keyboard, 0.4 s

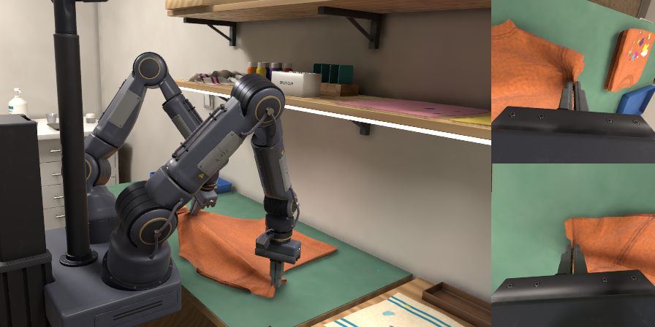R 103 588 1067, 0 100 0, -90 0 44, 2. L -148 501 1349, -30 87 40, -51 -50 70, 3. Base. Camera 615, 1 24 97, 100 -4 0

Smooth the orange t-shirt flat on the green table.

R> x2 L> f2 w1 x2
